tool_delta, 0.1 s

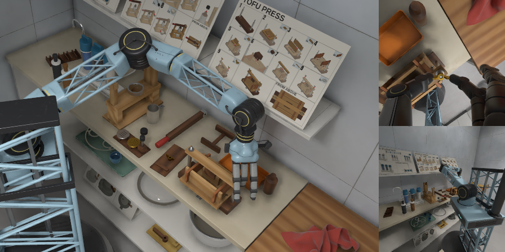R 288 1241 1017, 3 99 -15, 13 -16 -98, 35, tips 0 -31 175, 30 95 176, 0 27 177, -30 106 172. Camera 1422, 6 70 71, 100 -9 0

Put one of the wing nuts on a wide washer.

R500499503500500500485t500511497i500500500m500483495r500500500
